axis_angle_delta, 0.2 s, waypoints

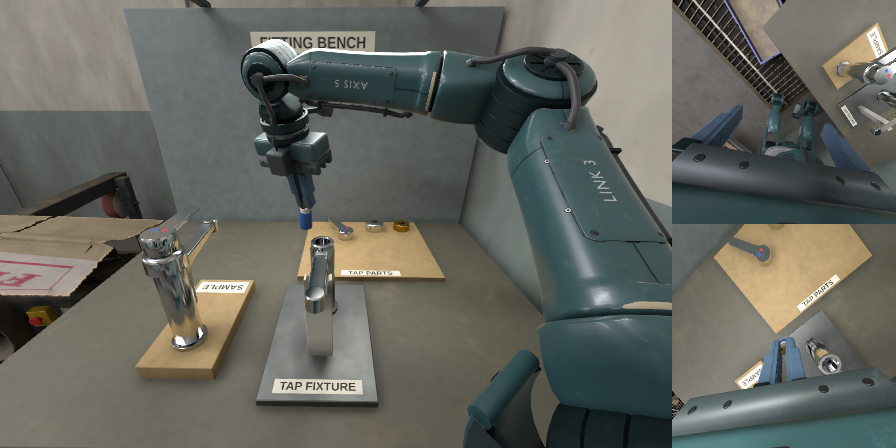R 509 -282 197, 15 -27 -95, -90 -44 -1, 8. L 391 143 336, 0 0 -100, 0 -100 0, 110. Base. Head -36 26. Camera 104 -54 369, 73 -53 -43, -59 -81 0

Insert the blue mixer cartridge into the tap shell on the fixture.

right position: -4.2 2.4 2.7; rotation: 0.00 0.00 -1.00 4.0; gripper: 0.6
left position: 0.0 0.0 0.0
base: 0.0 0.0 0.0
head: 0.5 0.0
